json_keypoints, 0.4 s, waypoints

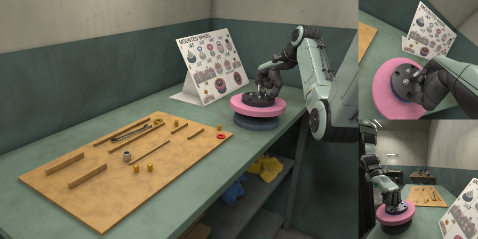R 599 -320 102, 3 0 -100, 98 -20 3, 1, tips 22 40 128, 25 68 130, 8 53 89, -13 49 79. Base. Camera -116 556 493, 75 -52 -41, -57 -83 0
{"arm": {"points": [595.5, -319.5, 222.2, 588.9, -317.4, 102.0, 609.3, -321.7, 102.6], "thumb": [22.2, 40.2, 128.5], "index": [24.9, 67.6, 130.3], "middle": [8.2, 52.6, 89.2], "ring": [-13.2, 48.7, 79.1]}, "base": [0.0, 0.0, 0.000]}

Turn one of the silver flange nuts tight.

{"arm": {"points": [595.0, -319.1, 221.2, 589.1, -316.3, 101.0, 608.0, -322.9, 101.6], "thumb": [22.3, 46.7, 126.5], "index": [26.0, 62.1, 128.4], "middle": [8.2, 52.6, 86.2], "ring": [-13.2, 48.7, 76.0]}, "base": [-0.1, 0.0, -0.001]}
